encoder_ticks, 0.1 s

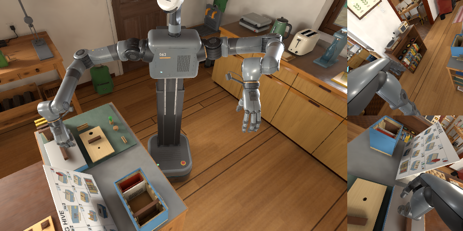R joints -17 77 9 92 93 -62 -21, 422 -575 170, -25 6 -97, 95 23 -23, 8, tips 17 29 124, 25 64 125, 6 44 75, -13 40 67. L joints 78 93 -60 106 -94 68 -144, 557 252 443, 0 0 -100, -100 0 0, 96, tips 17 13 122, 29 -106 123, 6 -107 125, -18 -107 121. Torso joints 823. Base. Camera 1123 -124 1088, -68 9 -73, 9 99 3
1850,2929,2149,3090,3105,1341,1812,8,17,29,124,25,64,125,6,44,75,-13,40,67,2934,3105,1364,3258,981,2827,412,96,17,13,122,29,-106,123,6,-107,125,-18,-107,121,823,0,0,2048

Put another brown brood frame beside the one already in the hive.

1734,2900,2255,3084,3117,1369,1723,8,17,29,124,25,64,125,6,44,74,-13,40,66,2934,3106,1365,3259,981,2827,412,96,17,13,122,29,-106,123,6,-107,125,-18,-107,121,823,0,0,2048
